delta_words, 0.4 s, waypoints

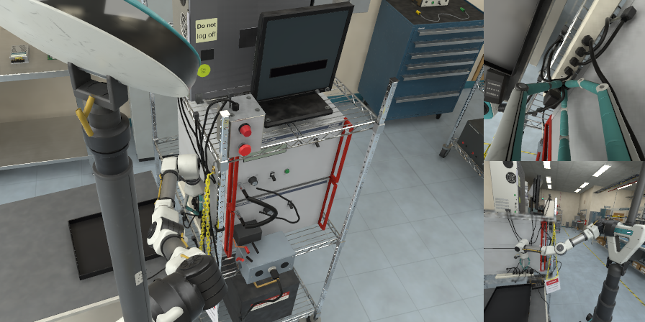R -81 1489 1308, 14 99 6, 91 -15 39, 10, tips 0 -12 199, 9 4 199, -11 6 200. Base. Camera 1608, 4 67 74, 100 -6 0

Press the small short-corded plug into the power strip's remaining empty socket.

R right 4 down 1 away 3 tipaway 2 cw 1 tipright 2 close 2t500501500i499502500m502499499 B500500500
